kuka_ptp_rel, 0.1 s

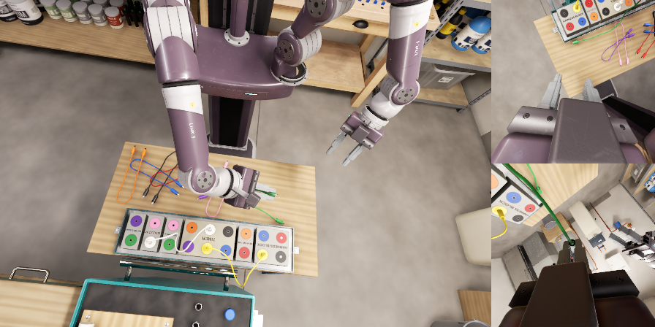R joints -18 41 21 70 -115 -60 -93, 497 139 256, -11 79 -61, -91 16 38, 10. L joints 45 14 5 128 -130 -40 59, 364 339 270, 40 -29 -87, -57 -82 1, 44. Torso joints 817. Base. Camera 706 28 873, -42 6 -90, -8 99 11

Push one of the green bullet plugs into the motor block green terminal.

R: PTP_REL {A1 1.53, A2 -4.49, A3 0.35, A4 3.69, A5 2.59, A6 0.62, A7 3.69}
R: GRIP(0.4)
L: PTP_REL {A1 -3.43, A2 1.16, A3 2.62, A4 -0.15, A5 7.27, A6 0.39, A7 -5.86}
